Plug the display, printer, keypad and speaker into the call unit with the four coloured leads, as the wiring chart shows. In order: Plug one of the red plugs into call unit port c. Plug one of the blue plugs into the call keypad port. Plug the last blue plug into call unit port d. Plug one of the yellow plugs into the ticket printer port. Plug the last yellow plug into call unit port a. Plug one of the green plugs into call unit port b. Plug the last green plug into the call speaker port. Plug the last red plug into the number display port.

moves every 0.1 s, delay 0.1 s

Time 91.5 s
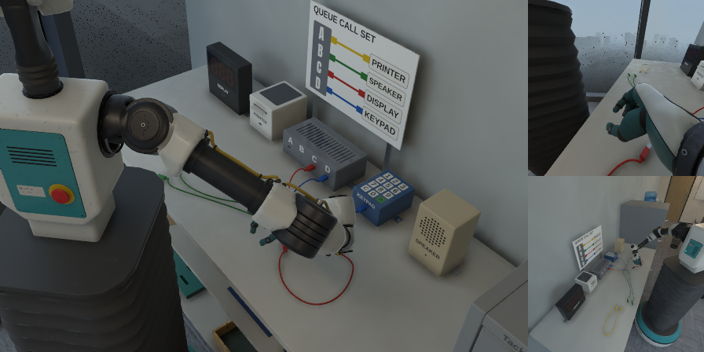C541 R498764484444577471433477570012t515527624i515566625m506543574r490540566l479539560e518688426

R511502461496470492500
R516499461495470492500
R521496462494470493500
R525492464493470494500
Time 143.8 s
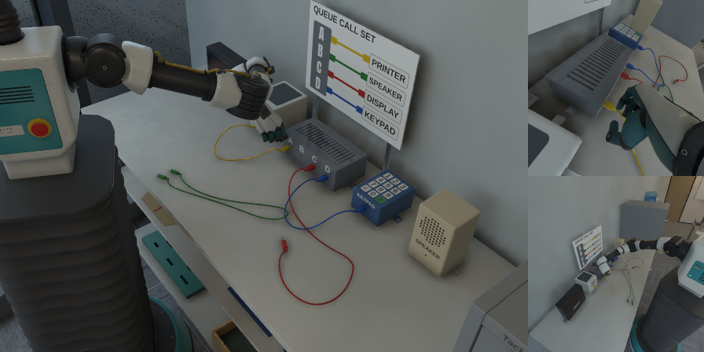C541 R507765598511595528566514426013t517527606i517567607m506544574r490541566l479539559e489686531

R445492525517494519500
R442495519515499522500
R443496514514504524500
R446496512513509526500
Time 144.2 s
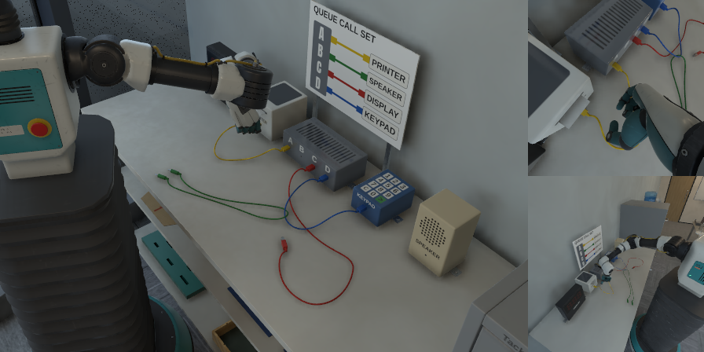C541 R483762609484585550562548438013t517527606i517567607m506544574r490541566l479539559e491679531

R453495510511513526500
R459494510509516525500
R465493510507519524500
R470493509505520524500
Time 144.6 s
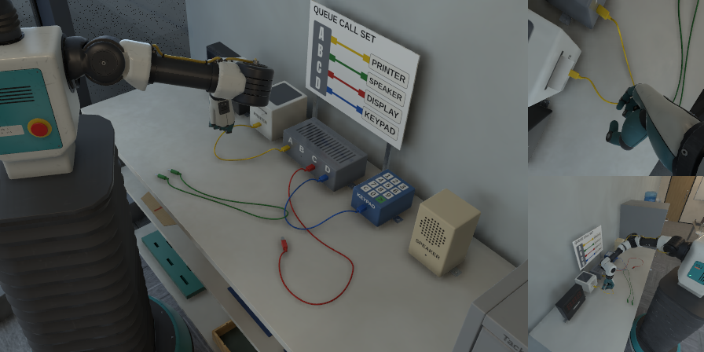C541 R464760614469568566527574438013t517527606i517567607m506544574r490541566l479539559e492677530

R475493510504521523500
R480493510503521522500
R483493510502522522500
R487492510501522521500
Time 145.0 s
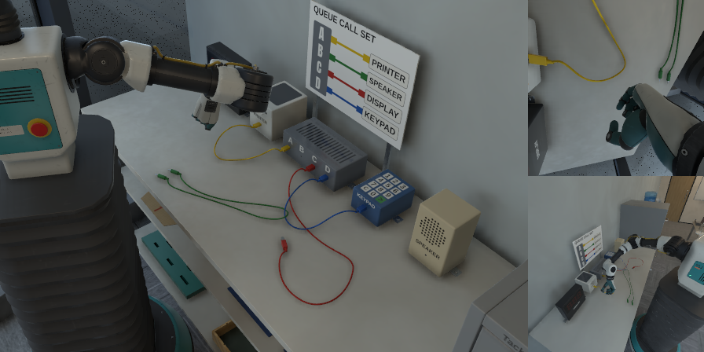C541 R455756618471554579483578440013t517527606i517567607m506544574r490541566l479539559e492680528

R490493510501523521500
R493494509500523520500
R495494509498522519500
R497494509498523520500
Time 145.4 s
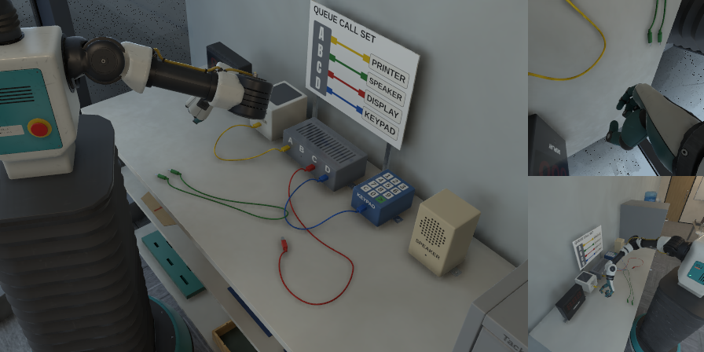C541 R452754623484547587442567453013t517527606i517567607m506544574r490541566l479539559e491683525

R499495509498523520500
R501497507497522520500
R503498507496522519500
R504499506496523519500
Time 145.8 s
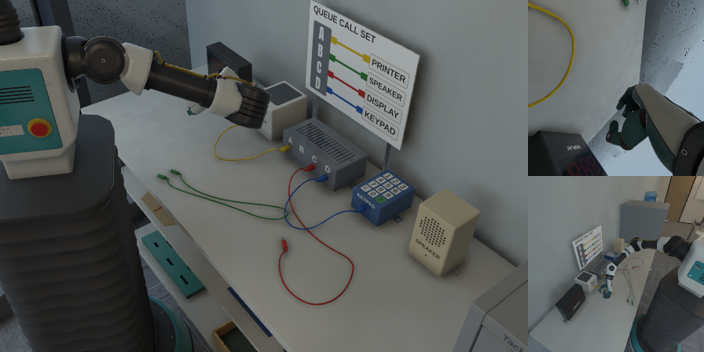C541 R453752626499549587413543475013t517527606i517567607m506544574r490541566l479539559e490687522

R505500505496523519500
R506502503495522519500
R507503503495522520500
R507504501495522520500
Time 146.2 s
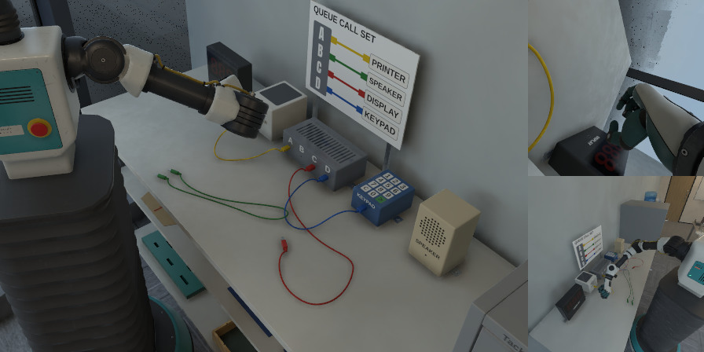C541 R456754628512557581401515504013t517527606i517567607m506544574r490541566l479539559e488691519

R508506500494522519500
R508508498494523519500
R507510496494523519500
R505513492494523518500
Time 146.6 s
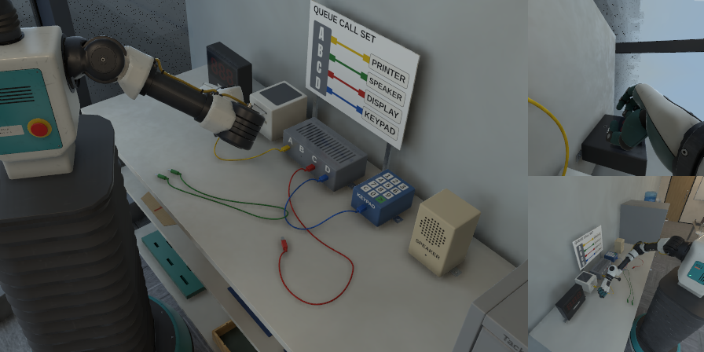C541 R461758626520570568410485541013t517527606i517567607m506544574r490541566l479539559e484697513

R504516489493523517500
R500518485493523516500
R494518482494521513500
R489517479494519511500
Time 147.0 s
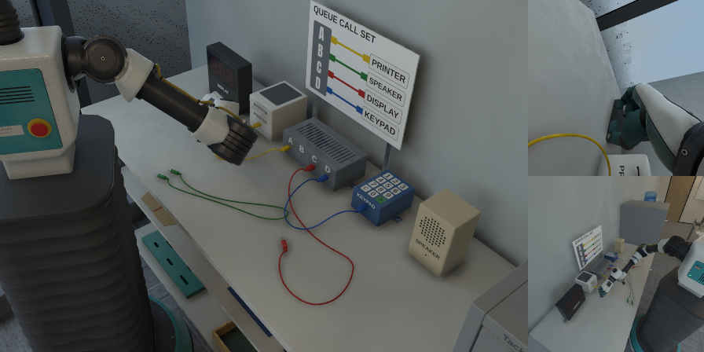C541 R462766621521580556430473566013t517527606i517567607m506544574r490541566l479539559e481702508

R483513476493520513500
R476507474493521517500
R471502474493520521500
R469498477493518523500
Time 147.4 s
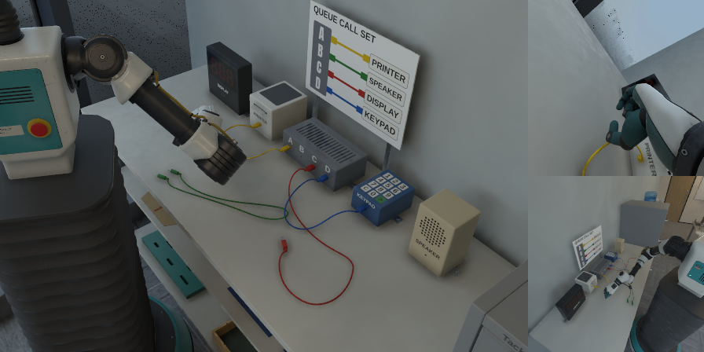C541 R454771609517590541460468586013t517527606i517567607m506544574r490541566l479539559e474708498

R469494479492516524500
R469492481492515525500
R467489482491514526500
R466486482491512525500
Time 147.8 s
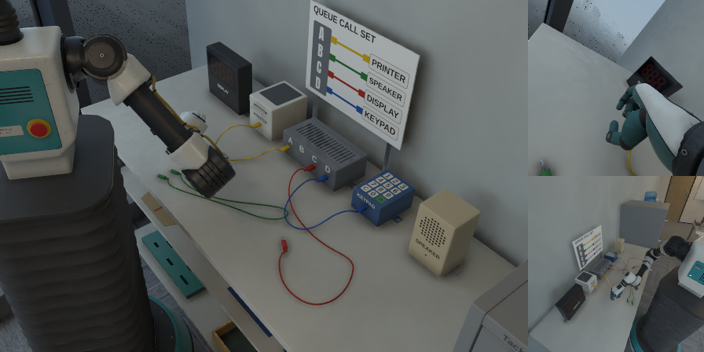C541 R440769600491595530493470595013t517527606i517567607m506544574r490541566l479539559e468711489

R470485485493509522500
R477488489494507517500
R486493495496504509500
hold
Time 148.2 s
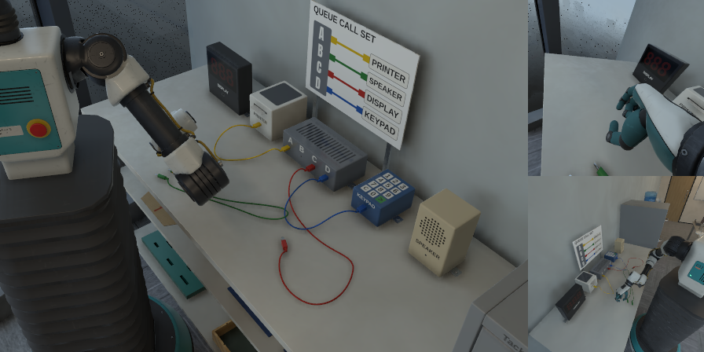C541 R428764593467592523513480597013t517527606i517567607m506544574r490541566l479539559e465711483

R498499501
hold
hold
hold
R498499501
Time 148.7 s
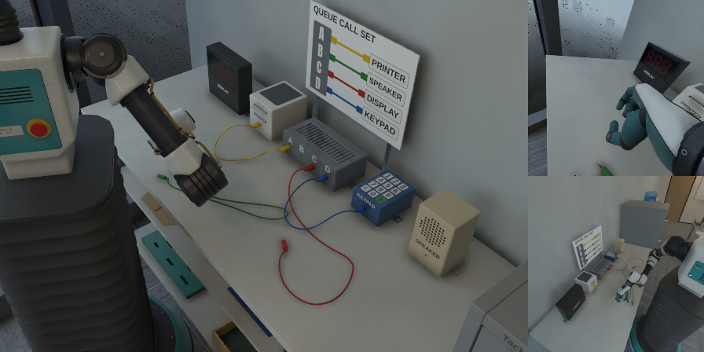C541 R428764593466591523514481597013t517527606i517567607m506544574r490541566l479539559e464711483

R498500502
R498500502500500501500
hold
hold
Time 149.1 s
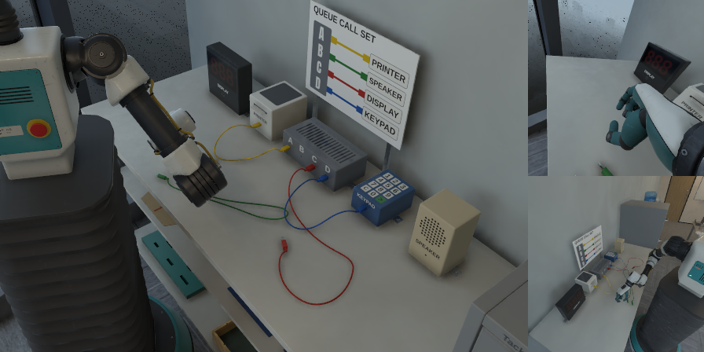C541 R427764593466591523514481597013t517527606i517567607m506544574r490541566l479539559e464711483

hold
B500503493
B501508477
B501515460
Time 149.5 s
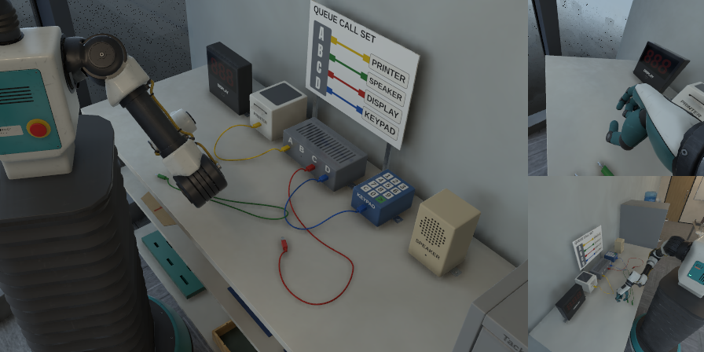C541 R428764592466591523515481597013t517527606i517567607m506544574r490541566l479539559e463711482

B502520448
B502523440
B502523438
B502521443
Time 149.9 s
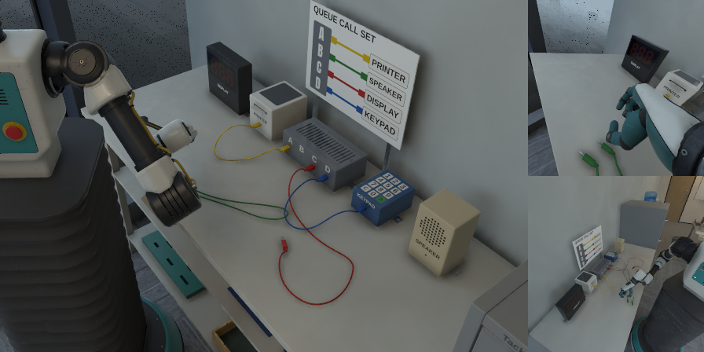C541 R432764581470591528531481593013t517527606i517567607m506544574r490541566l479539559e450712468

B502517454
B501511470
B501505488
hold
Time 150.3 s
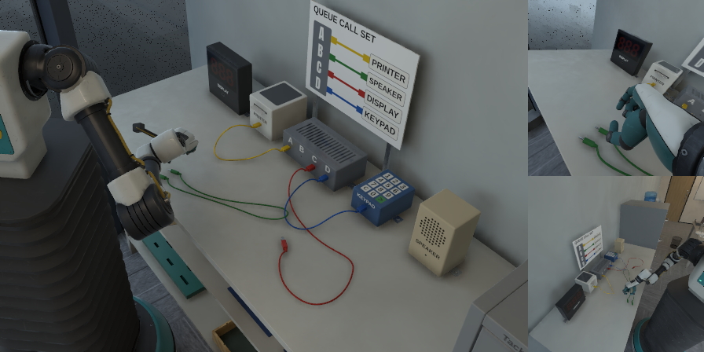C541 R434764573474591532542481589013t517527606i517567607m506544574r490541566l479539559e438711457

hold
hold
hold
R497498501
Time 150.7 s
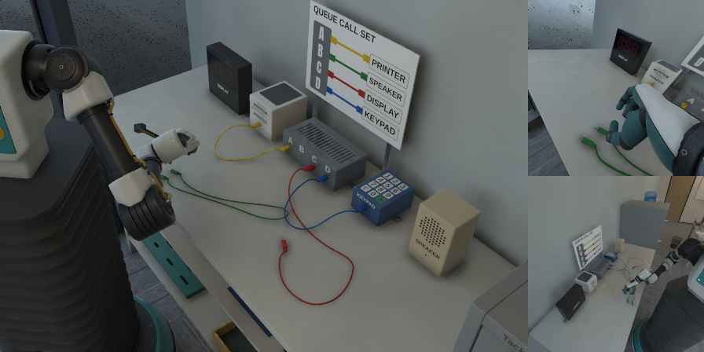C541 R435764573474591532542481589013t517527606i517567607m506544574r490541566l479539559e437711457

hold
hold
hold
R500503499498501503500
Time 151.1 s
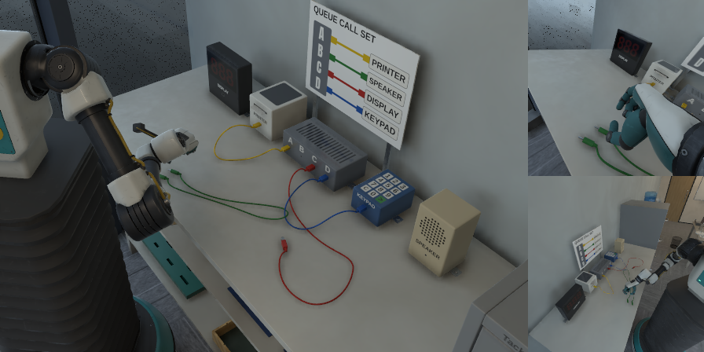C541 R434764573474591532542481589013t517527606i517567607m506544574r490541566l479539559e437711457

R500509496496503507500
R500516492493504511500
R500521491492505512500
R500522493494504510500
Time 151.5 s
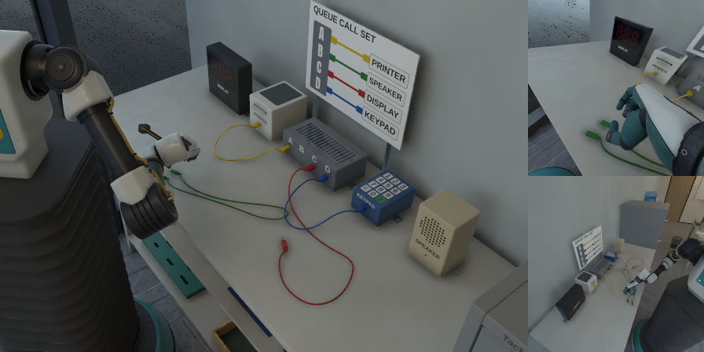C541 R434769570464590527547492588013t517527606i517567607m506544574r490541566l479539559e439710457

R500518497497502506500
R500510499
hold
R499499501499500500500
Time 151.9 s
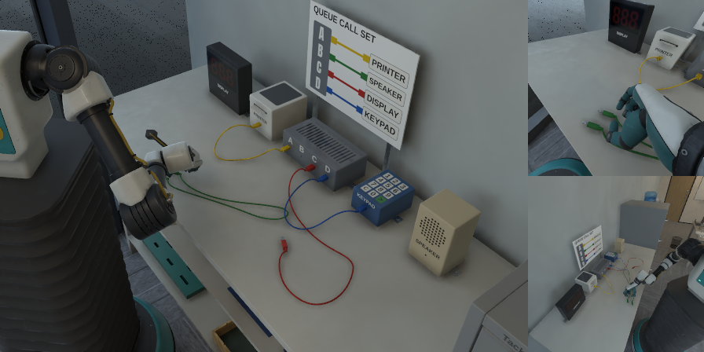C541 R434776568458588524550500587013t517527606i517567607m506544574r490541566l479539559e438711458

hold
hold
R498508512
R496517521500500499500
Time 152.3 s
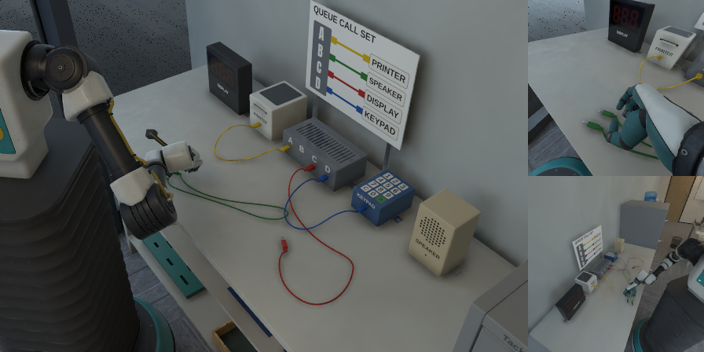C541 R434777570458588524550500587013t517527606i517567607m506544574r490541566l479539559e437714459

R496519517
R497516507
R499513501
R500509500
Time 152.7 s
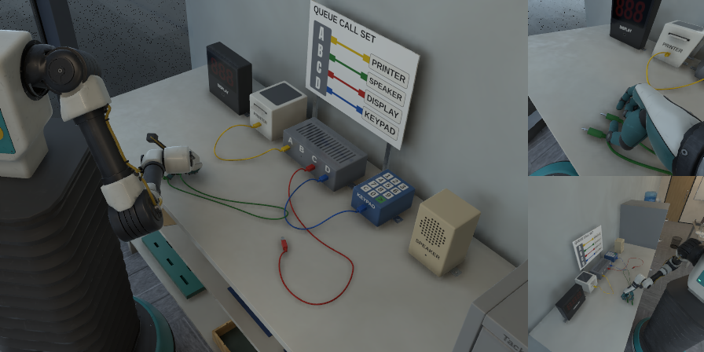C541 R433784574459588524550500587013t517527606i517567607m506544574r490541566l479539559e430721464

R500504500
hold
R499500501
Rt500505500i500495500
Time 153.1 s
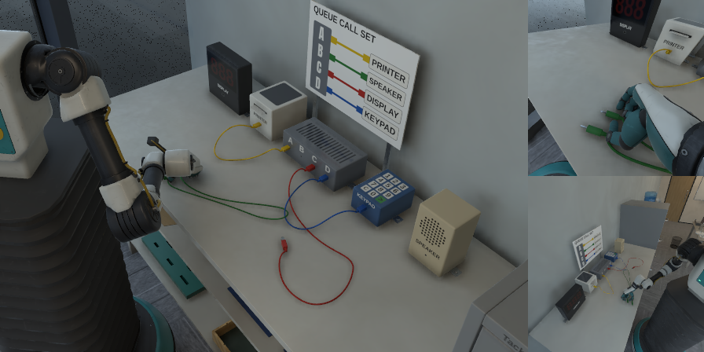C541 R433786574459588524550500587012t517527606i517567607m506544574r490541566l479539559e428722465

hold
hold
Ri501495500
Ri501495500
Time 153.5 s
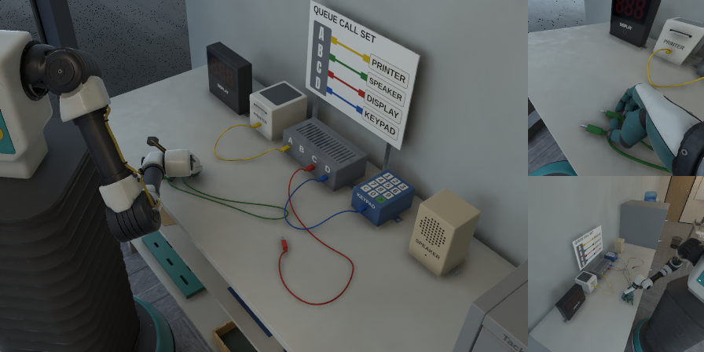C541 R433786574459588524550500587005t518532606i518562608m506544574r490541566l479539559e428722465

Rt500498500
Rt500496500i501495500
Ri500495500
Ri500495500
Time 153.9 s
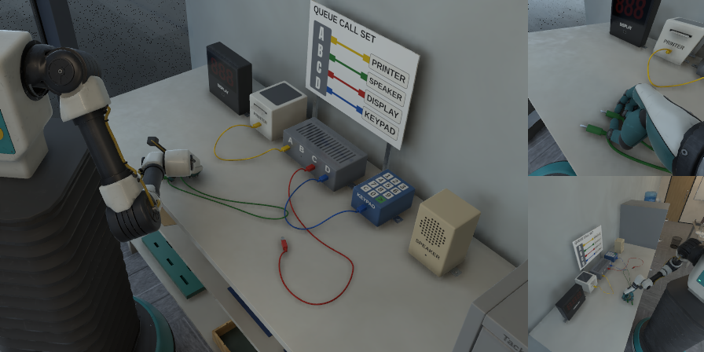C541 R433786574459588524550500587004t518530606i519556608m506544574r490541566l479539559e428722465

Ri500495500
Ri500499500
Rt500504499i501497498m500500499r500500499l500500499
Rt500509497i501493495m500500497r500500497l500500497
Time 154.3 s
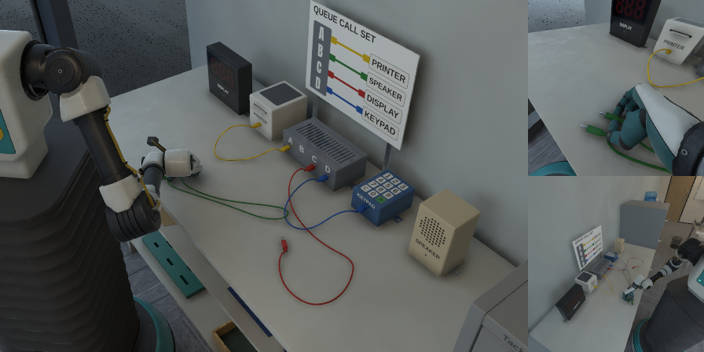C541 R433786574459588524550500587005t518528606i519553608m506544574r490541566l479539559e428722465

Rt501512496i502490494
Rt500506497i501493496m500500497r500500497
Rt500506497i502492495m500500497r500500497l501501498
Rt500507496i502490494m500500497l501501498
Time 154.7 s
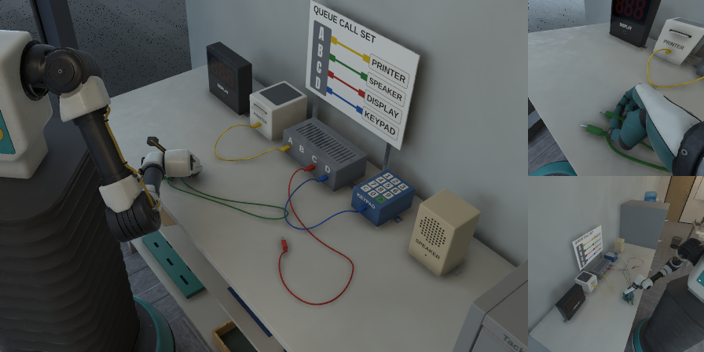C541 R433786574459588524550500587001t518533606i519554608m507544571r490540563l479539557e428722465

Rt500507496i502489493m500500497r500500497l501501498
Rt500507495m500500497r500500497l500500498
Rm500500497l500500498
R500492501500501500500m500500497r500501497l500500498
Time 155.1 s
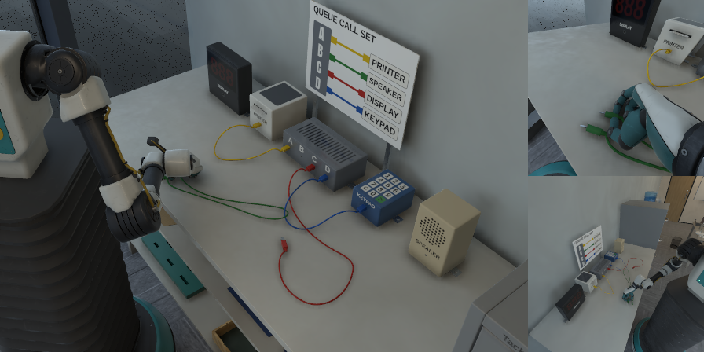C541 R433786574459588524550500587001t519533607i521554609m507544566r490540559l479540554e428722465

R501479501500502500500
R505469501500505500500t500506496i500490493m500501498l500501498
R510465499500509500500t500502497i499493495m500501498r499501499
R514466498500512501500t500501498
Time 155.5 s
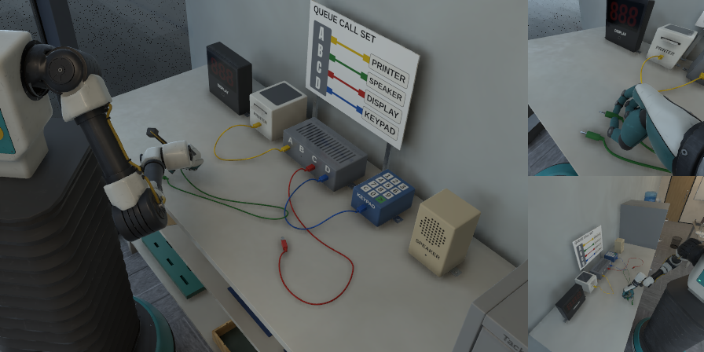C541 R435777574460588526555500584001t518534606i520554609m507544564r490541557l479541552e432718463

R517471498499514501500t500502497r500501499
R519477499499516501500t500504497i502492495r500501499
R520480499499518500500t500505497i502491495
R524482498499521500500t500506496i502490494
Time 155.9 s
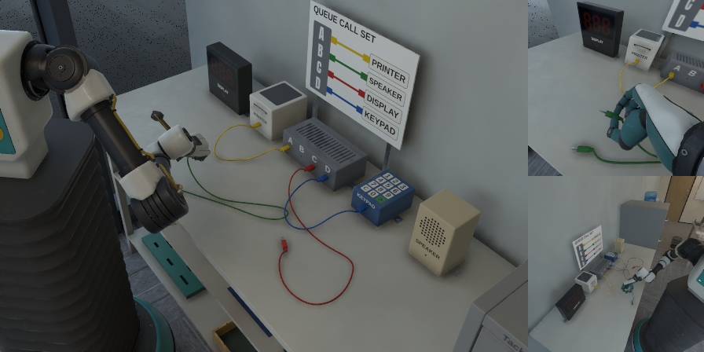C541 R445764572467588534574502568001t519533606i520554608m507545563r490543556l478541551e447706460

R528483498499524501500t500507495i501488492
R532486497499527501500i501488492
R535489498499529501500
R538491498499531501500
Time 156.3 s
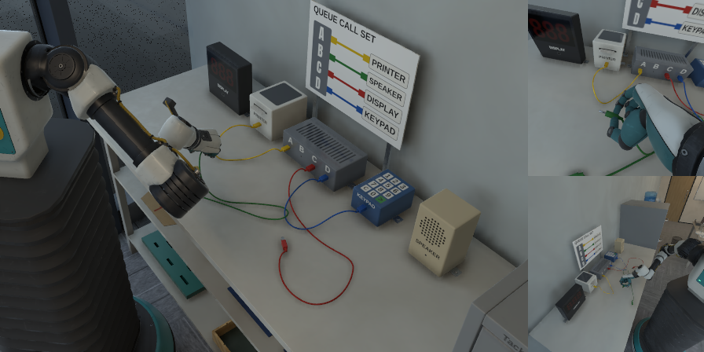C541 R459759571481588543593503535001t519534606i519554609m507545563r490543556l478541551e457698464

R539494498498531501500
R540497499498531500500
R540500499498531500500
R541502500498532501500
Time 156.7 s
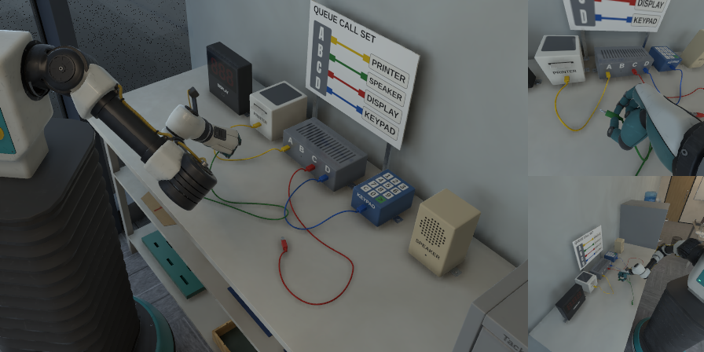C541 R475757570498589546600504497001t519534606i519554608m507545563r490543556l478541551e459700469

R541505501498532501500
R543508502498532501500
R544512503498531501500
R544516504498530501500
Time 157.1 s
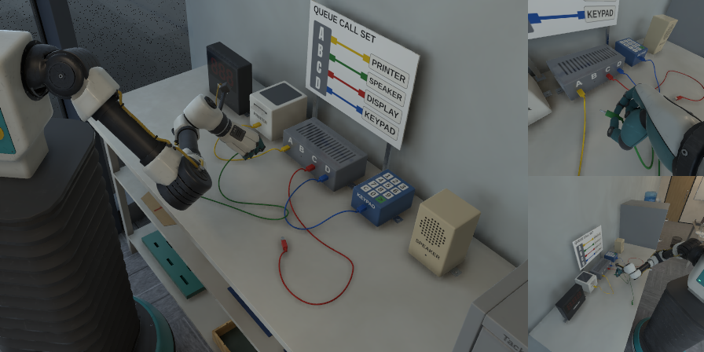C541 R494759570517590541588505453001t519534606i519554608m507545563r490543556l478541551e455711480

R545520506498529501500
R542524508499526501500
R537528510499521501500
R528527510499514500500
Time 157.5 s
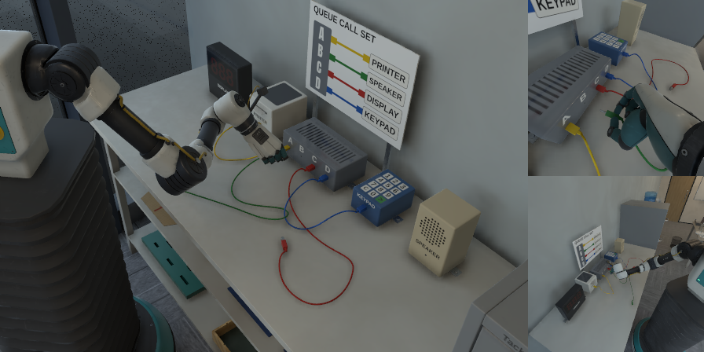C541 R514768572530591530563505422001t519534606i519554608m507545563r490543556l478541551e450720501

R518522509499507500500
R508515507
R502507503
Rt500505497i502490494
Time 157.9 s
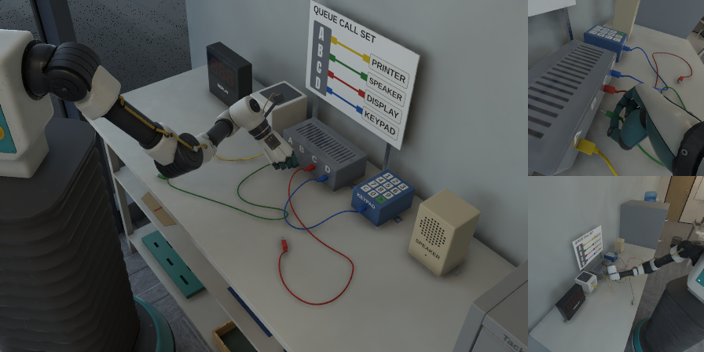C541 R521777575532591526555504417001t519534606i519554608m507545563r490543556l478541551e446721518

Rt500501498i502493496l500501500
Rt500500498i501494496
hold
hold
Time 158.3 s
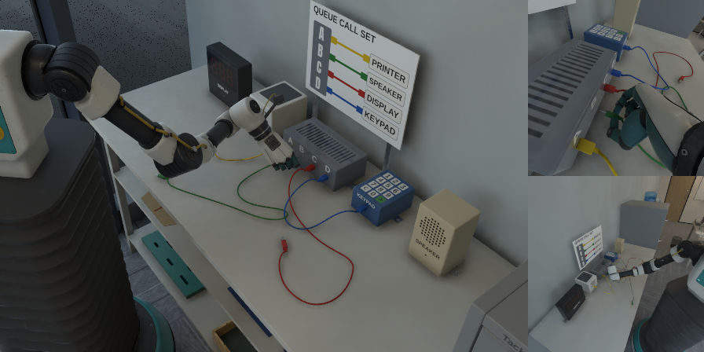C541 R521777575532591526555504417001t519533606i519554608m507545563r490543556l478542551e446721518

R498498499
hold
hold
hold
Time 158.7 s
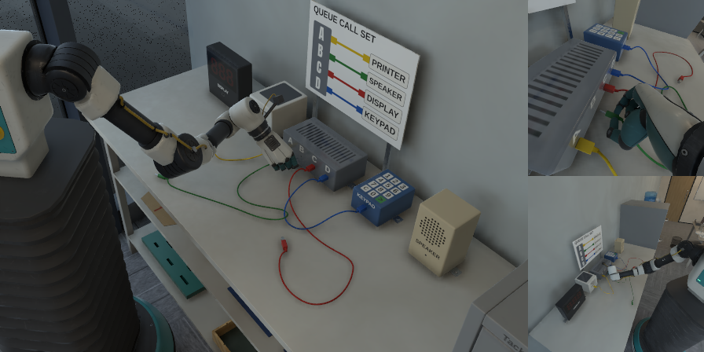C541 R521777575532591526555504417002t519532606i519554608m507545563r490543556l478542551e446722517

R503497501499495502500t500503499
R506497502498491503500
R505497502499493502500i501494497
R502498501
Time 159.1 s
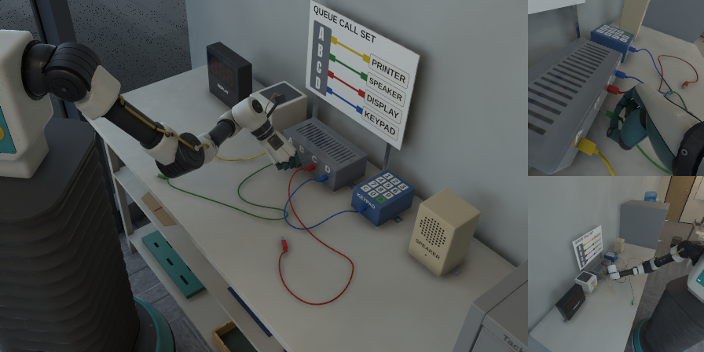C541 R523777576527592527562505422001t519533606i519554608m507545563r490543556l478542551e448720516

R501498501
R502498502
R502498503
R502498502
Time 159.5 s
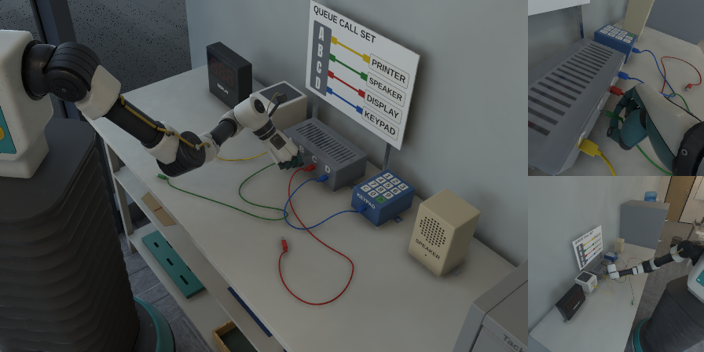C541 R524777577527592528562505422001t519533606i519554608m507545563r490543556l478542551e448720517

R502498502
R502498502
Rt500502498i502493496
Rt500504497i502492495
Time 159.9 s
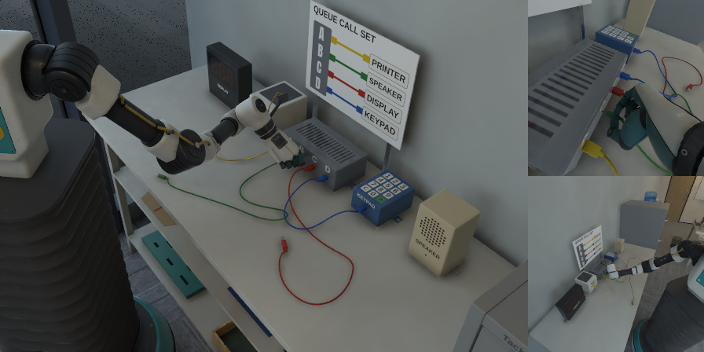C541 R525777577527592527562505422001t518533606i519554608m507545563r490543556l478542551e448720519

Rt501505496i502490494
Rt500506496i501489493
R500498502500500500500t501507495i502488492
Rt501510494i502485490
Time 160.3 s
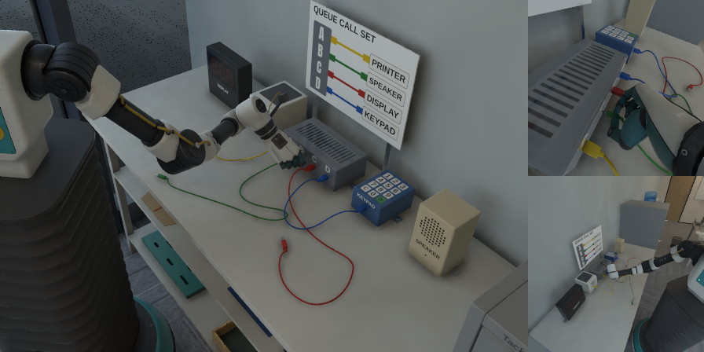C541 R525777577527592527562505422001t518534606i520555608m507545563r490543556l478542551e448720519

R501497502500501500500t502513492i504483488
R502497503500502500500
R503497504500502500500
R504498504500502500500
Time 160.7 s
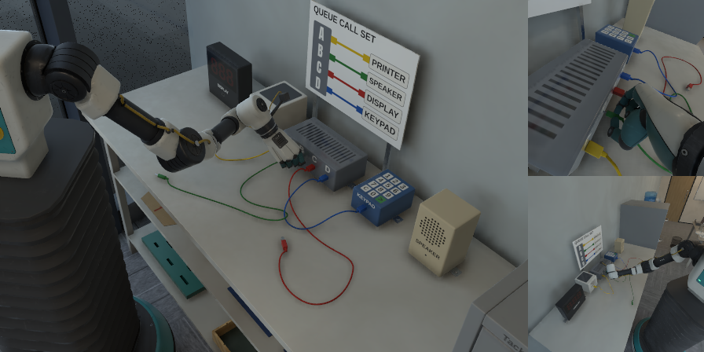C541 R525777578527592527561505421001t518534606i519554608m507545563r490543556l478542551e448719521

R504497505500502500500
R505496505500503500500
R506496506
R506496507500502499500
